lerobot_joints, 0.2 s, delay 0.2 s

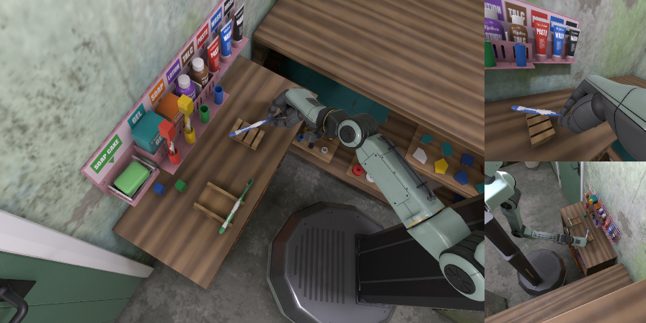R joints 54 -15 102 20 -35 10, 410 -315 834, 50 3 -87, 37 -91 18, 0, tips 19 47 148, 22 68 150, 8 53 77, -13 50 68. Torso joints 745. Camera 504 155 1654, -3 -37 -93, -99 -11 7
{"j1.pos": 54.5, "j2.pos": -15.3, "j3.pos": 102.2, "j4.pos": 20.2, "j5.pos": -35.0, "j6.pos": 9.7, "grip.pos": 0, "thumb_x.pos": 19.4, "thumb_y.pos": 47.0, "thumb_z.pos": 148.2, "index_x.pos": 21.7, "index_y.pos": 67.7, "index_z.pos": 149.9, "middle_x.pos": 8.1, "middle_y.pos": 53.3, "middle_z.pos": 76.8, "ring_x.pos": -13.3, "ring_y.pos": 50.2, "ring_z.pos": 68.3, "t1.pos": 745.2}

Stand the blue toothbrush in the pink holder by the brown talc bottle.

{"j1.pos": 54.0, "j2.pos": -15.8, "j3.pos": 105.6, "j4.pos": 30.6, "j5.pos": -33.1, "j6.pos": -12.9, "grip.pos": 0, "thumb_x.pos": 20.5, "thumb_y.pos": 55.5, "thumb_z.pos": 145.6, "index_x.pos": 22.6, "index_y.pos": 60.0, "index_z.pos": 147.4, "middle_x.pos": 8.0, "middle_y.pos": 53.6, "middle_z.pos": 76.2, "ring_x.pos": -14.3, "ring_y.pos": 51.4, "ring_z.pos": 67.0, "t1.pos": 745.2}
